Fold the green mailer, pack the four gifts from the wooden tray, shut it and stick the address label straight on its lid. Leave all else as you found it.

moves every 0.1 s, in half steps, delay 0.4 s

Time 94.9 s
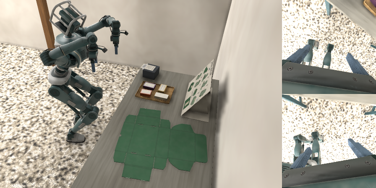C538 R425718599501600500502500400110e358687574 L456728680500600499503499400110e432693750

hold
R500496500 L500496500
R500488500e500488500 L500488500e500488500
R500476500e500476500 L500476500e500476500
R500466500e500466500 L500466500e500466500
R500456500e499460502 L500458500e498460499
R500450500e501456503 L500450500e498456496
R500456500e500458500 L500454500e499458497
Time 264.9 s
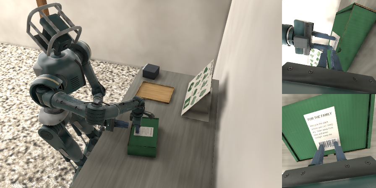C538 R500761493500600500487500401030e452681441 L487754497598516492483599499012e431754577

R529452419 L510458527491486527500e512488475
R526458425 L508462526494488526500e516484477
R516474454 L505476515e514486488
R505492484 L501494505500498504500e506494497
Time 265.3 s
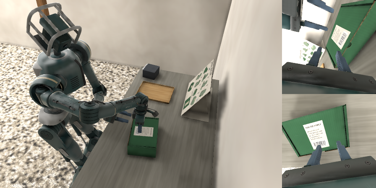C538 R505746479500600500487500401050e447674435 L488745503593537499463592491048e433753575

hold
R500502500
hold
hold
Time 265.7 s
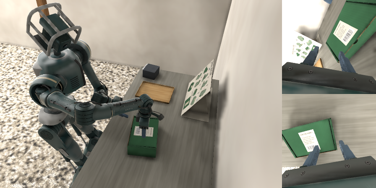C538 R509739467500600501487501401060e444672431 L490739507586551503450585485060e436750570

hold
hold
hold
hold
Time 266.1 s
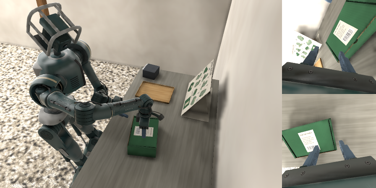C538 R509739467500600500487500401060e444672431 L489739507586551503450585484060e436750570

hold
hold
hold
hold
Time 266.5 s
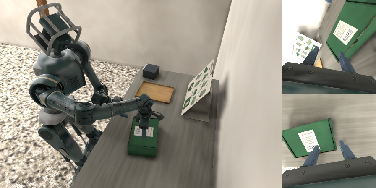C538 R509739467500600500487500401060e444672431 L489739507586551503450585484060e436750570

done
